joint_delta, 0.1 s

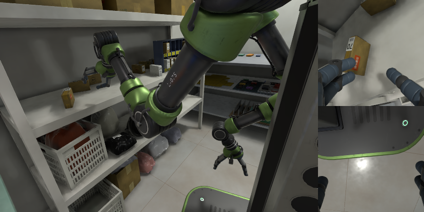R joints -5 -45 100 3 -95 4, 32 -219 445, 0 0 -100, 100 0 0, 126, tips 0 -75 146, 12 74 147, -12 74 147. L joints -28 31 103 8 -106 60, 671 -44 920, 82 6 -58, -44 -59 -68, 46, tips 0 32 146, 12 -31 147, -12 -31 147. Torso joints 448. Base. Camera 87 487 1114, 39 -82 -41, -91 -40 -6

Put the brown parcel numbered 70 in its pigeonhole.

R499500500500500501500 L601563412669505515500t500501500i500500501m500500500
